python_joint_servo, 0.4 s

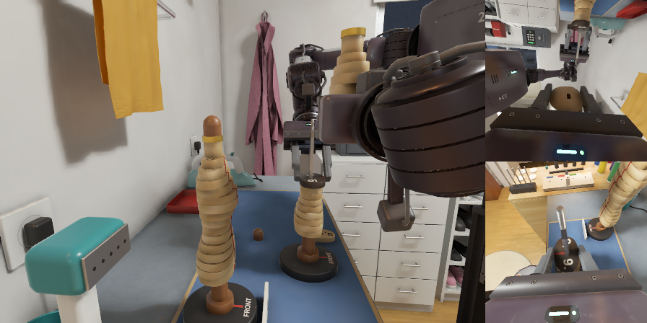R joints 97 57 -111 125 -30 -4 -96, 475 -30 210, 26 66 -70, 93 -37 0, 48. L joints 84 59 -101 91 -3 78 69, 499 109 332, -35 -94 0, 94 -35 0, 55. Torso joints 834. Base. Camera 731 435 350, -23 -95 -21, -97 24 -2
right.servo_j([1.689, 0.998, -1.929, 2.182, -0.519, -0.062, -1.675])
right.gripper.move(0.048)
left.servo_j([1.457, 1.032, -1.763, 1.588, -0.047, 1.364, 1.204])
left.gripper.move(0.055)
torso.move(0.834)
base.move(0.000, 0.000, 0.000)

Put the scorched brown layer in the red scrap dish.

right.servo_j([1.718, 1.010, -1.906, 2.203, -0.552, -0.047, -1.641])
right.gripper.move(0.038)
left.servo_j([1.459, 1.035, -1.764, 1.590, -0.047, 1.364, 1.203])
left.gripper.move(0.045)
